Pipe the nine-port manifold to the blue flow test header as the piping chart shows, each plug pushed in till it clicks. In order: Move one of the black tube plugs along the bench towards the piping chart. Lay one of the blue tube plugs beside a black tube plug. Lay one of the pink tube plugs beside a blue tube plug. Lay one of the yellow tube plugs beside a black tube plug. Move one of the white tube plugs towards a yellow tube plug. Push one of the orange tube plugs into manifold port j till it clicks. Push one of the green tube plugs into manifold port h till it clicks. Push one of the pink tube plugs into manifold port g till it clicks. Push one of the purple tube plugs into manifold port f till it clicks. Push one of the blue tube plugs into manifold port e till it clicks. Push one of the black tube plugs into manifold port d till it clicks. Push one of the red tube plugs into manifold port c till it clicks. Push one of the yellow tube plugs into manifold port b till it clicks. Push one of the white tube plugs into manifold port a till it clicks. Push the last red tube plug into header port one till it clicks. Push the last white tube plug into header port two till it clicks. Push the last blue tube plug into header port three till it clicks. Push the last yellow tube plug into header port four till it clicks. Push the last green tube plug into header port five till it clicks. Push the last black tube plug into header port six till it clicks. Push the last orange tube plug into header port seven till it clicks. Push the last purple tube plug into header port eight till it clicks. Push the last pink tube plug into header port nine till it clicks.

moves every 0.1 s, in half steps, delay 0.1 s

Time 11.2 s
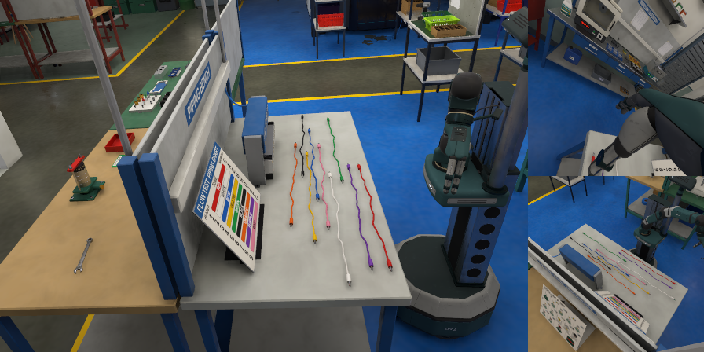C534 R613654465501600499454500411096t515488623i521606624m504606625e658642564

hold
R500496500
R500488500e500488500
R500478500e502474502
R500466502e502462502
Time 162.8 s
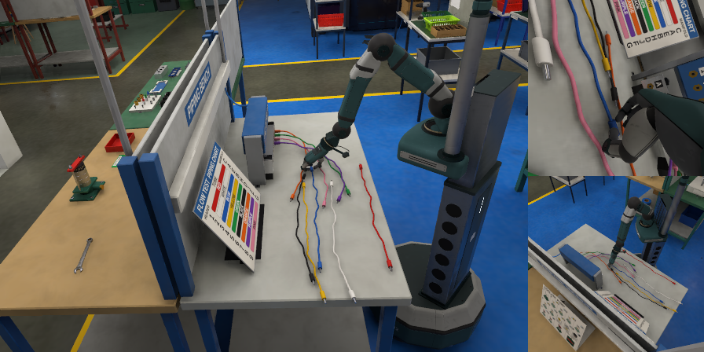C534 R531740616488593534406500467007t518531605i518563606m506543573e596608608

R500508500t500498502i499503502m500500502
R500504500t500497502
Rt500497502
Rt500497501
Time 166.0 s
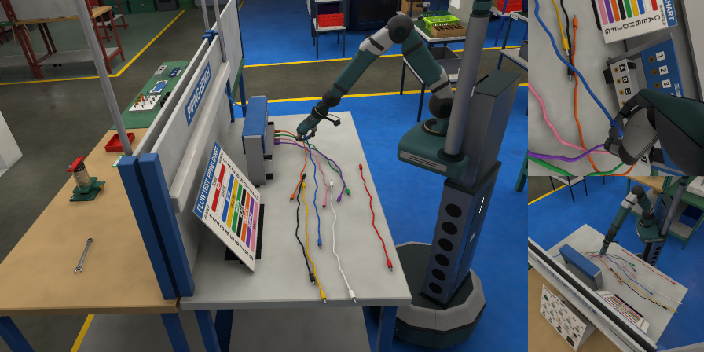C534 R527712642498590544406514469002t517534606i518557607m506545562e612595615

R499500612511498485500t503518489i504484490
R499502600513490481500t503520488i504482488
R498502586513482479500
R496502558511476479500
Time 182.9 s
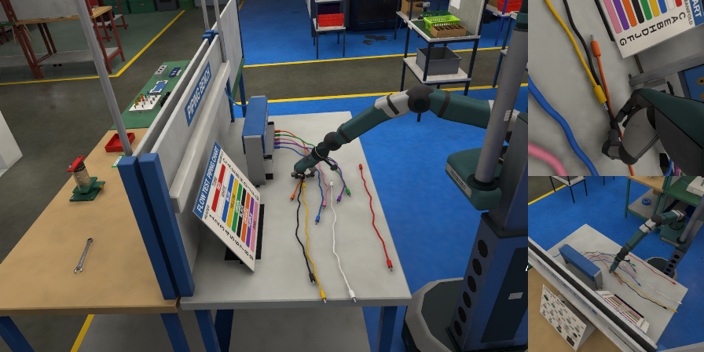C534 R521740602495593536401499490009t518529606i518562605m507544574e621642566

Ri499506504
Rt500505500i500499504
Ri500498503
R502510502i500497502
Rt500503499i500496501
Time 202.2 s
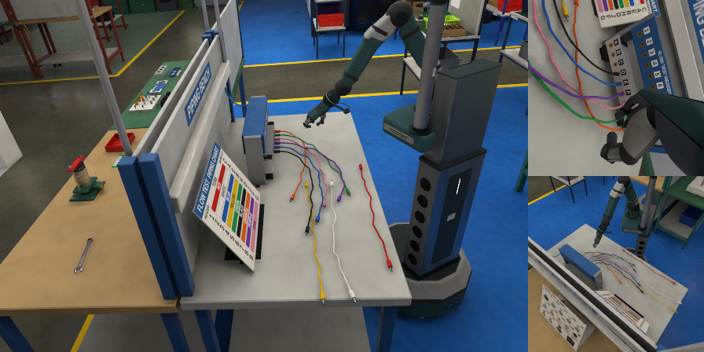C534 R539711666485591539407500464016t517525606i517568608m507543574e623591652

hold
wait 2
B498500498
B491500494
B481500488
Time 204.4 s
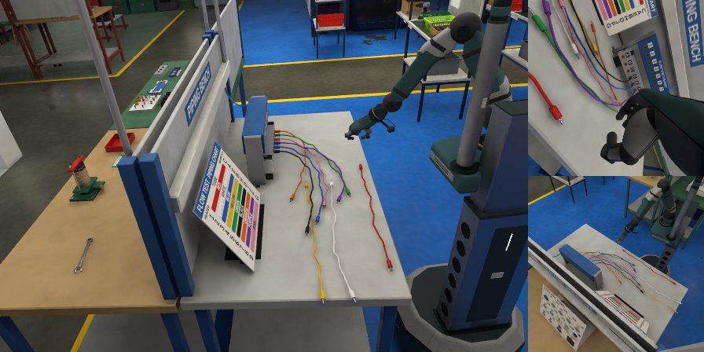C534 R585711625501591542400500502016t517525606i517568608m507543574e658590579

B479501488
B489501493
R500502502
hold
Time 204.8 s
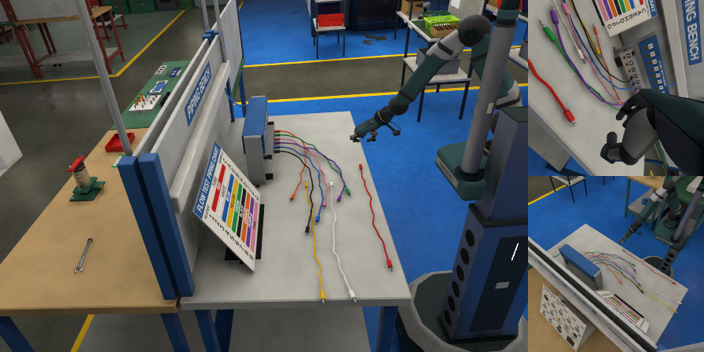C534 R588711621502591542400500505016t517525606i517568608m507543574e659591573

hold
hold
R500502500 B500500500
R500514502
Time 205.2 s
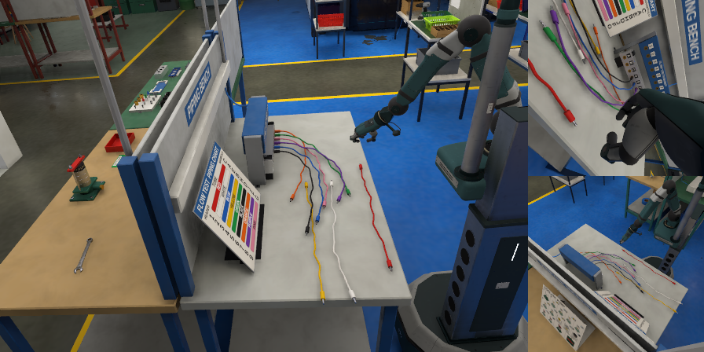C534 R588711621502591542400500505016t517525606i517568608m507543574e659591574

R500532502
R500550502
R500562502
R500562502
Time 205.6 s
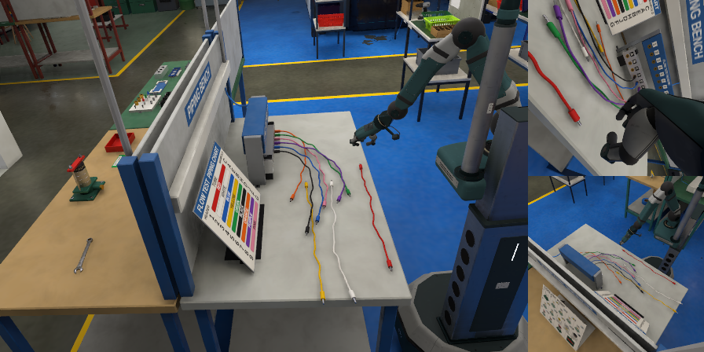C534 R588719621502591542400500505016t517525606i517568608m507543574e653595578

R500554502
R500542502
R500530500500500500500
R500516500
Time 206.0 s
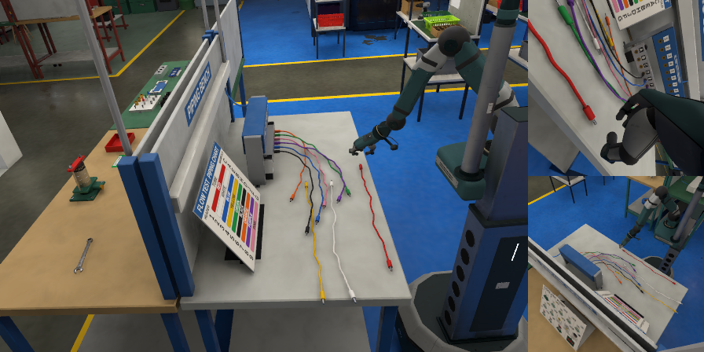C534 R587730622502591542400500505016t517525606i517568608m507543574e647601582

hold
hold
hold
R497506484500496500500t500502500i500498499
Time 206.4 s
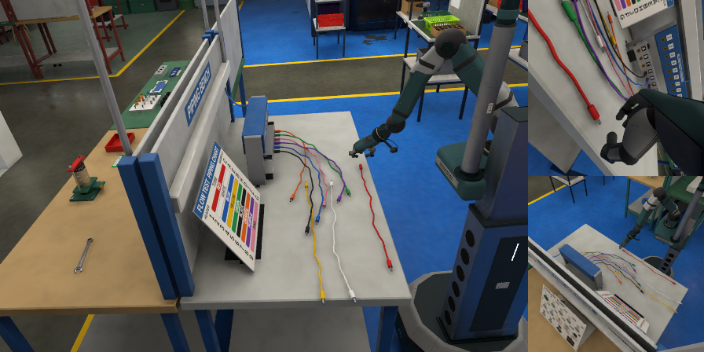C534 R587731622502591542400500505016t517525606i517568608m507543574e646602582

R492514467500492500500t501507498i501493497m500500498
R491520461500492500500t500503499i500497499m499500500
R490522463500492500500t501507498i501493498m500500498
R494526476t500499501i500500501m500500501
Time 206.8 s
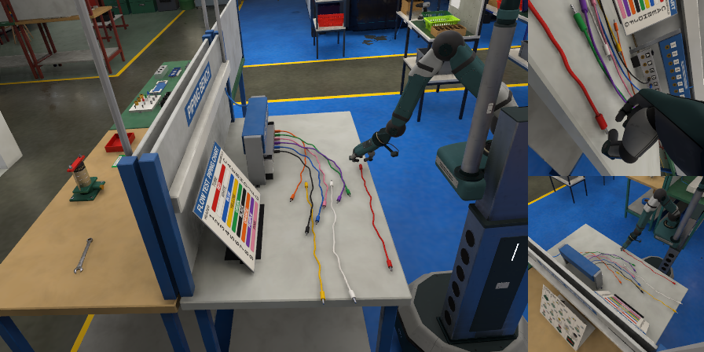C534 R586735615500591542400500500008t518530605i518563606m506543573e643604580

R497530490t500504499i500495499m500500498
R498526496t499497502i499503502m500500502
R500520498t500497501
R500512498
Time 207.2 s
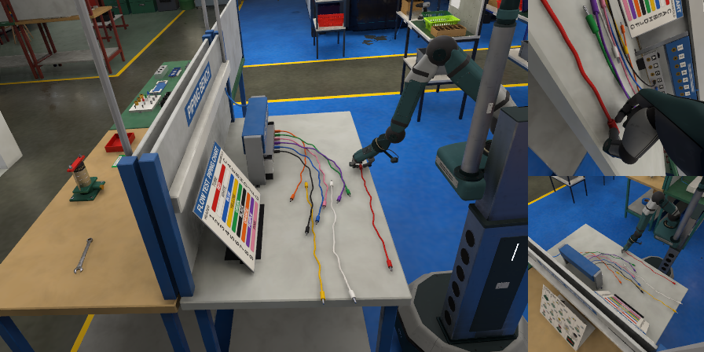C534 R585740614500591542400500499008t517530606i518563607m506543574e639607582

R500508500
hold
R500504500500500500500i500501501
Ri500502501
hold
R502502500t500505500i500496501
hold
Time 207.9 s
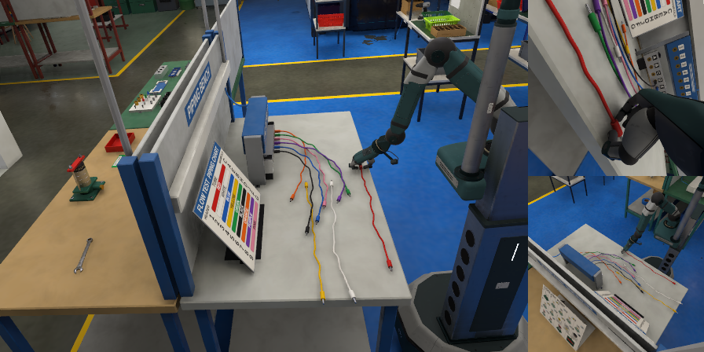C534 R585741614499591542400500499010t517529606i518564607m506543574e639608582

hold
Rt500502500i500495500
Rt500502500
Rt500498500i500499500
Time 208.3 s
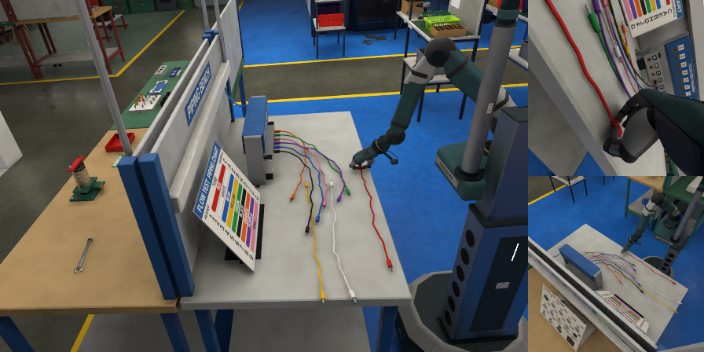C534 R585740614499591542400500499003t517533606i518559607m506543574e639608582

Rt500501499i500498499m500500498
Rt501504497i501496497m500500497
Rt501506497i501495498m500500497
Rt501506497i501494498m500500497
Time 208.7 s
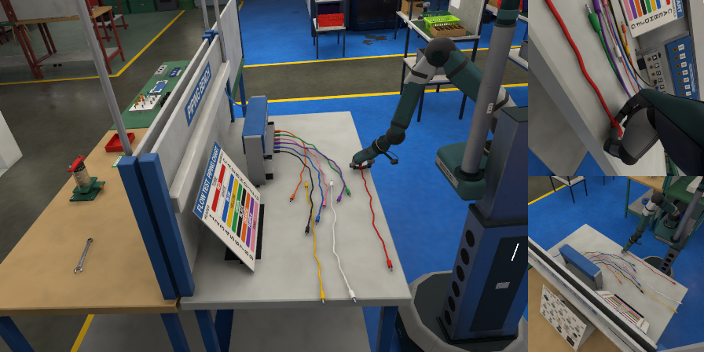C534 R585741614499591542400500499002t518534605i518558606m507543572e639608582

Rm500500497
Rm500500497
Ri501494498m500500497
Rm500500497
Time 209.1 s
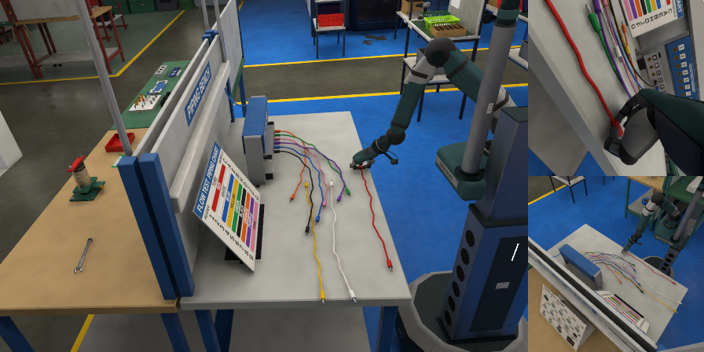C534 R585741613499591542400500499002t518534605i518558607m507543568e639608582

hold
R502498500t501508497i502492497m500500497
R502480500t502514493i503486493m500501498
R500458502t502516491i503484491m500501498
R500432502t501512493i502488493m500501498
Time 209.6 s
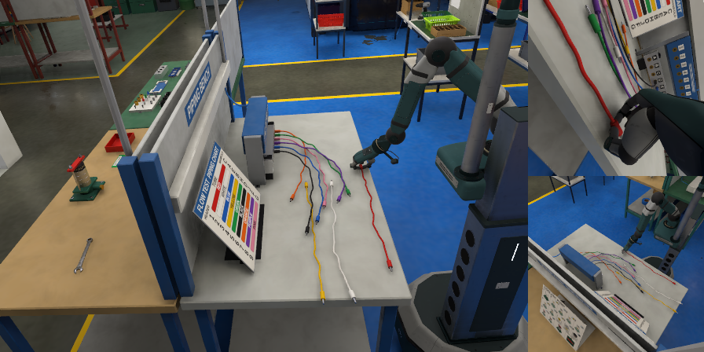C534 R585738614499591542400500499002t518534606i518558607m507544564e642605580

R502416500t501508496i502492496m500501498
R500408500t501509495i502491495
R500414500
R500428500t501511495i502489494
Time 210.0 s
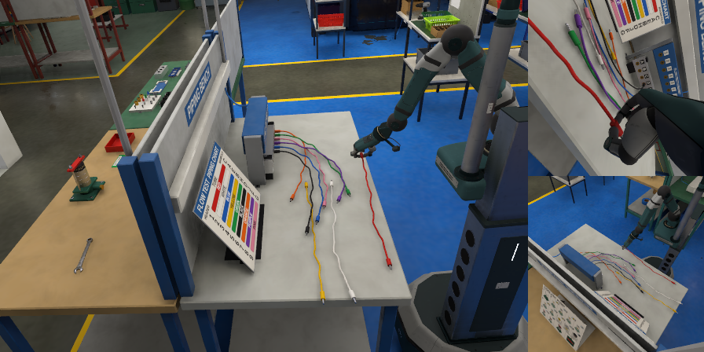C534 R585721614499591542400500499002t518534606i519558608m507545562e654594574

R500446500t500508496i501492495
R500470502
R500488502t501508496
hold
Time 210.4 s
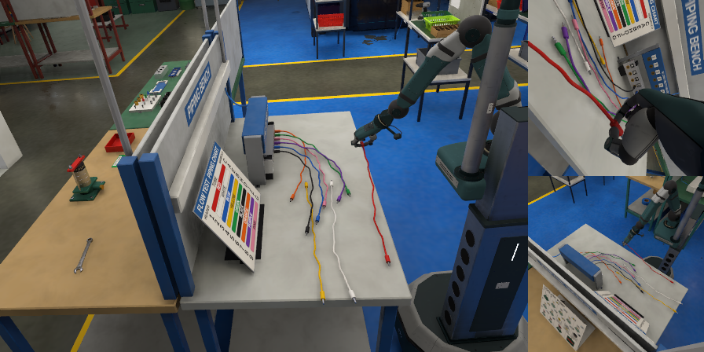C534 R585711614499591542400500499002t517534606i519558608m507545562e659590571

hold
hold
B506500506
B517500516
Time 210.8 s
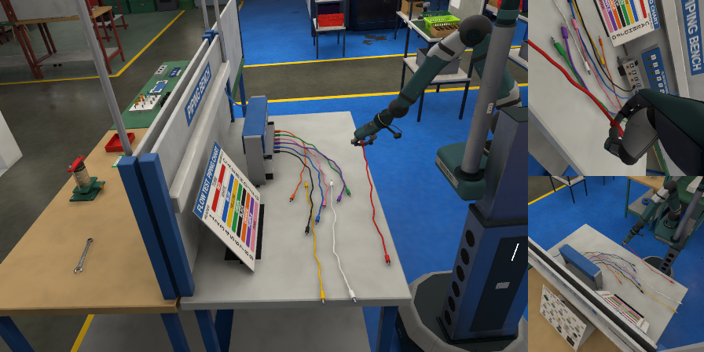C534 R585711614499591542400500499002t518534606i518558607m507545562e659590571

R500502502 B530501529
B541501539
R498502500 B551502548
B558503556
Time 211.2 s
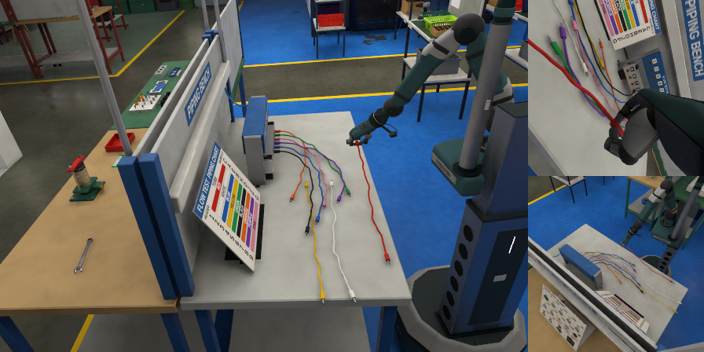C534 R578711617496591542401500490002t518534606i518558607m507545562e654590583

B564504562
B567504563
R500500498 B568504564
B566504563
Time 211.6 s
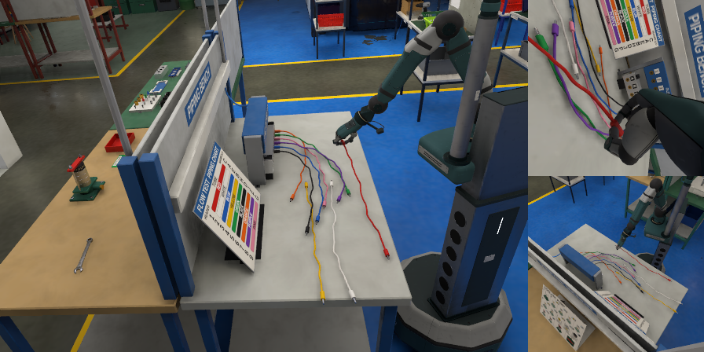C534 R561711621488591540404500472002t518534606i518558607m507545562e642590602

B562503559
B555503552
B545502544
B535501534
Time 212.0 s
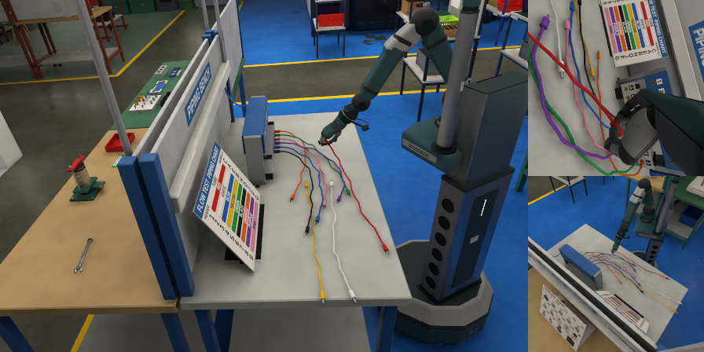C534 R546712622482591538410500456002t518534606i518558607m507545562e630590616

B524501522
R502498500 B512501511
R502498500
hold
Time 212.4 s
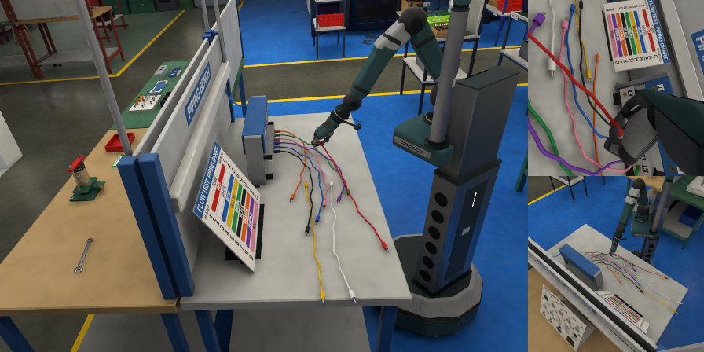C534 R541711622480591537413500451002t518534606i518558607m507545562e626590620

hold
hold
B500500500
R501500510500502500500
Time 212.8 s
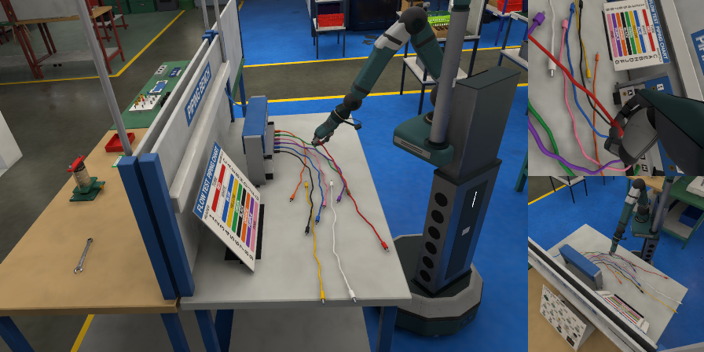C534 R541711622480591537413500452002t518534606i518558607m507545562e626590620

R502500530502504498500
R504500558504508496500
R508498585506512494500
R513498601506514494500t501509496i502491495
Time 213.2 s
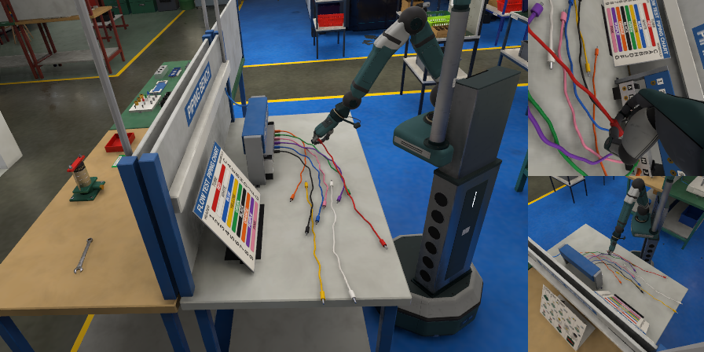C534 R542711630483590539411502455002t518534606i518558607m507545562e626590623

R519500609507516492500
R523500612507516492500t501511495i502489493
R529500614507514490500t502513494i502487492
R535500613507514490500t502515492i503486491
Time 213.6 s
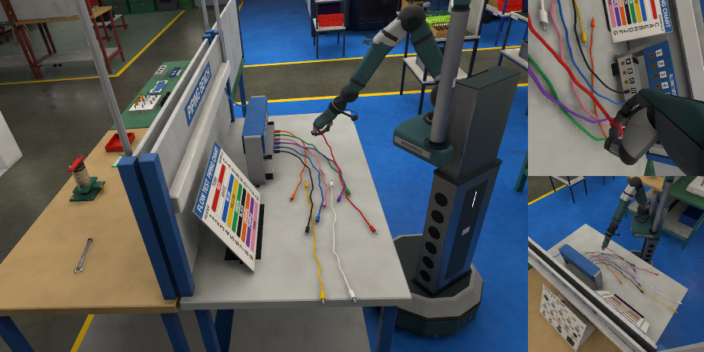C534 R546711652492589545406509466002t518534606i518558607m507545562e628590630

R541500611507514490500t502517491i503484489
R545500609507514490500t502518490i502482488
R549498609507514490500t503518490
R542500599507506486500
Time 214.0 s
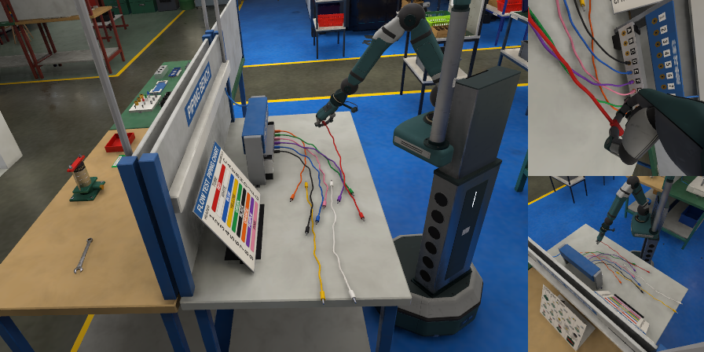C534 R554711674503587549404517476001t518535606i519557607m507545562e630590637

R523502578507494480500
R497502548508482476500
R473502510507472478500
R455502477505466482500
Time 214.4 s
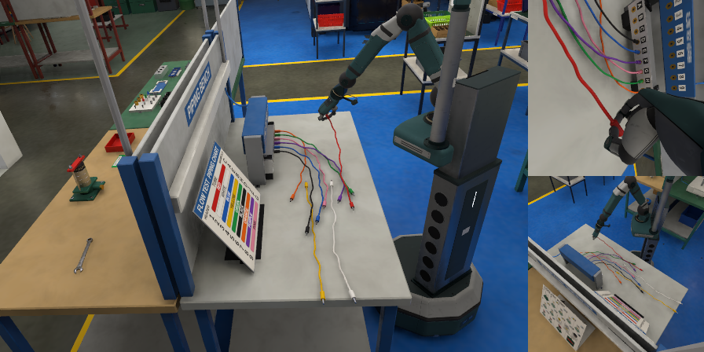C534 R557712687511583554410531471001t518535606i519557608m507545562e627593641

R445502454505466484500t502517491i503484489
R440502444505466486500
R440502436505464488500t503518490i504483488
R440502430505464488500
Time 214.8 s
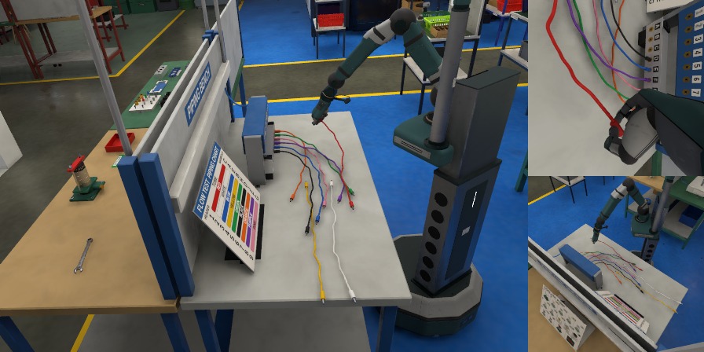C534 R546712678506580559424542451001t518535606i519557608m507545562e620596638

R443504426503464488500
R445502424503464488500t502516491i504484489
R447502422505464488500t502518490i504483488
R449502420505464488500
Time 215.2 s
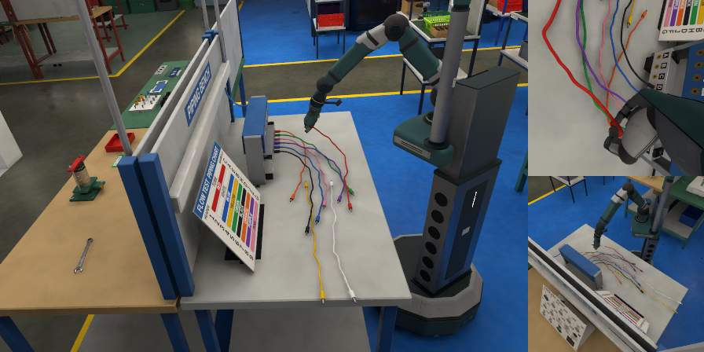C534 R533712664497578562443550434001t518535606i518557607m507545562e613600633

R453502419505464488500
R455502417505464488500
R458502413505464490500
R460502411505464490500
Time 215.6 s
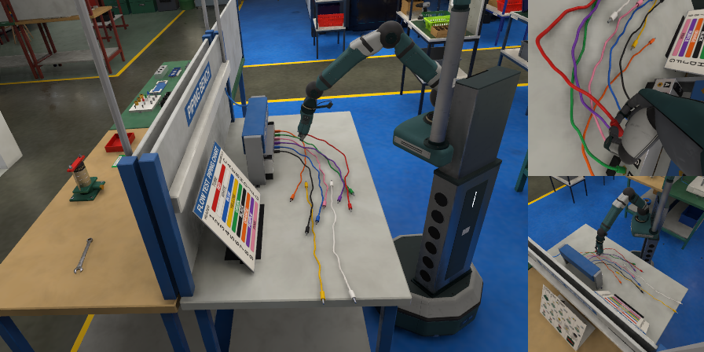C534 R523713647487577562467556424001t518535606i518557607m507545562e607605627

R464502409505464490500
R464506409505464490500
R462518409505464490500
R461532419505470492500
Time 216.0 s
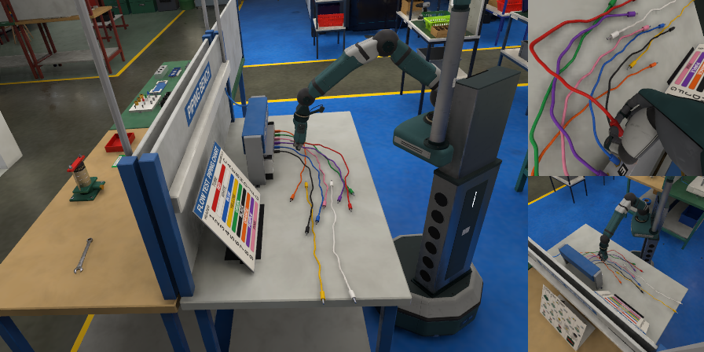C534 R515714629476576560492560420001t518535606i518557607m507545562e601611619

R462548443502480494500
R468552470502488496500
R475546488
R484532495
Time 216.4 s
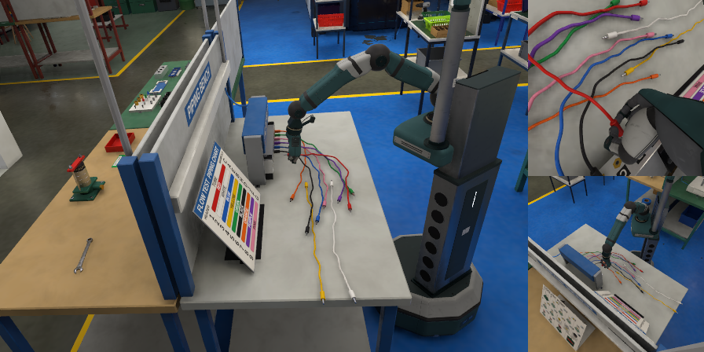C534 R507724618472577558505561421001t518535606i518557607m507545562e593622615

R494514498500500502500t502516491
Rt502514493i504485490
Rt501510495i502489493m500500499
R500500502t501507497i502492495
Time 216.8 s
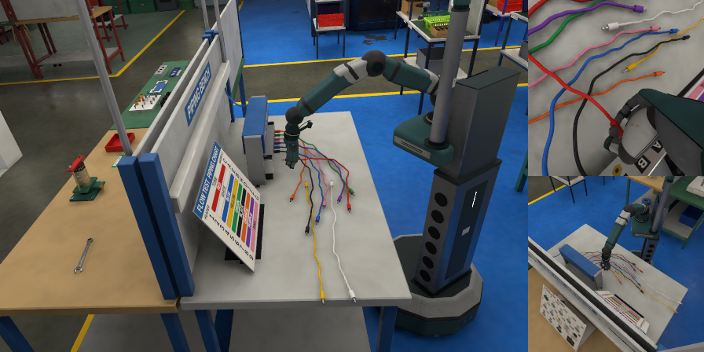C534 R506726618471576558505561421001t518535606i518557607m507545562e592624615

R498500506
R493500520500500498500m500500501
R488498535500500496500
R481500545502500494500
